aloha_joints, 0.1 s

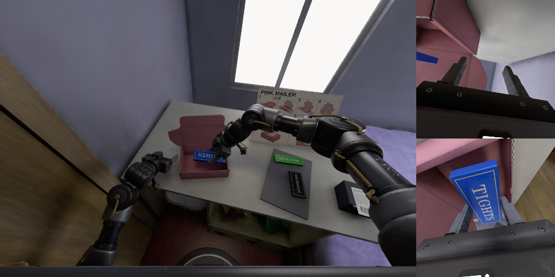R joints 72 19 -90 80 -54 0 58, 555 -14 110, 1 53 -85, -100 4 1, 57. L joints 1 10 -8 114 -21 -55 21, 556 190 110, 80 -22 -56, 27 96 0, 72. Torso joints 847. Base. Head 0 49. Camera 129 0 720, 66 0 -75, 0 -100 0
[0.018, 0.168, -0.140, 1.991, -0.363, -0.961, 0.371, 0.66, 1.248, 0.330, -1.565, 1.401, -0.935, 0.006, 1.017, 0.52, 0.847, 0.000, 0.000, 0.000, 0.000, 0.851]

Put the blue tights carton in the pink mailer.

[0.019, 0.168, -0.139, 1.995, -0.367, -0.964, 0.375, 0.66, 1.299, 0.185, -1.666, 1.218, -0.989, 0.049, 0.949, 0.49, 0.846, 0.000, 0.000, 0.000, 0.003, 0.850]
